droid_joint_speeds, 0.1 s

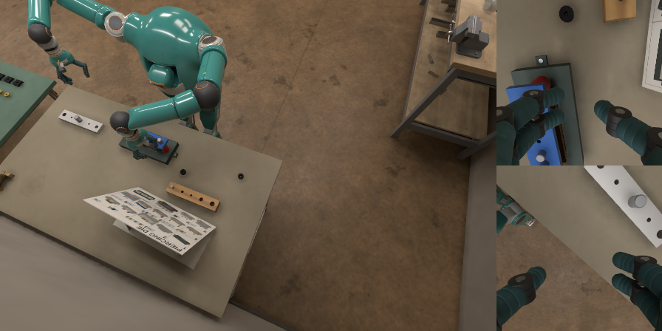R joints 74 115 -48 131 116 -88 84, 290 -370 1068, 0 -1 -100, 72 -69 1, 63, tips 0 -41 145, 12 39 146, -12 39 147. L joints 113 53 -91 90 -69 83 48, 494 120 1027, -3 -1 -100, 98 -17 -3, 28, tips 0 23 145, 12 -22 147, -12 -22 147. Torso joints 473. Base. Camera 780 714 1983, -36 -17 -92, -37 93 -2

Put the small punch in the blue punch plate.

[0.00, 0.01, 0.00, 0.00, 0.00, 0.00, 0.00, 0.50, 0.000, 0.000, 0.000, 0.000, 0.000, 0.000, 0.000, 0.000, 0.000, -0.21, 0.14, -0.05, -0.38, -0.14, -0.01, -0.55, 0.78, 0.000, 0.000, 0.000, 0.000, 0.000, 0.000, 0.000, 0.000, 0.000, 0.000, 0.000, 0.000, 0.00]
